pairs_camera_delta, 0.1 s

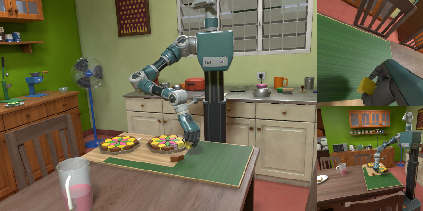R 151 176 1265, -7 92 39, 59 36 -72, 20, tips 15 22 124, 15 69 126, 6 44 71, -10 41 63, -21 39 57. Base. Camera 1302, -6 -97 -22

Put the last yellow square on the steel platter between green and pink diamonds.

position x=-30 y=-7 z=+41 rotation rx=+1.6 ry=-9.7 rz=-0.4 grip=-4 thumb thumb_x=+0 thumb_y=+3 thumb_z=-1 index index_x=-1 index_y=-3 index_z=-1 middle middle_x=+0 middle_y=+0 middle_z=+0 ring ring_x=+0 ring_y=+0 ring_z=+0 little little_x=+0 little_y=+0 little_z=+0 | base forward=+0 left=+0 turn_left=+0.0
